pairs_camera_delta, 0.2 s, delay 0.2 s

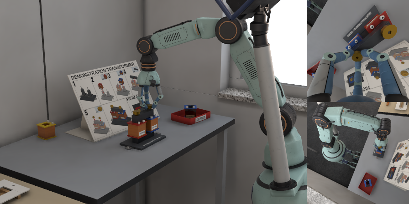R -19 13 2022, 1 96 28, -95 -7 29, 22, tips 0 -20 146, 15 8 146, -16 10 146. Base. Camera 717, -1 -96 -28

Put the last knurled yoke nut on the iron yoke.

position x=+0 y=+0 z=+2 rotation rx=+0.8 ry=+51.4 rz=+14.8 grip=-15 thumb thumb_x=+0 thumb_y=+6 thumb_z=-2 index index_x=-11 index_y=-2 index_z=-5 middle middle_x=+10 middle_y=-7 middle_z=-5 | base forward=+0 left=+0 turn_left=+0.0
